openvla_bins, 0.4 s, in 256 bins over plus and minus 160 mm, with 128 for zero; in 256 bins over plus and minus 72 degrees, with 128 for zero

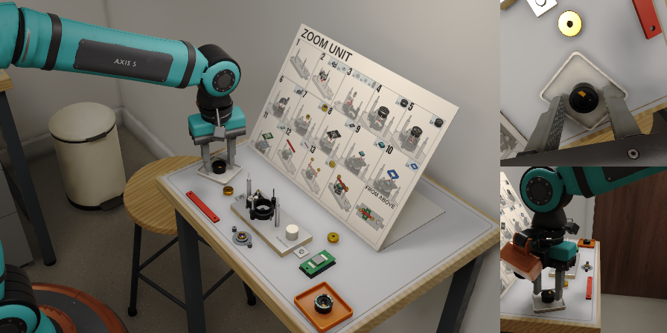R -67 -10 1283, 1 79 62, -94 22 -26, 43. Camera 814, -1 -79 -62

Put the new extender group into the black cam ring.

128 128 128 128 128 128 0
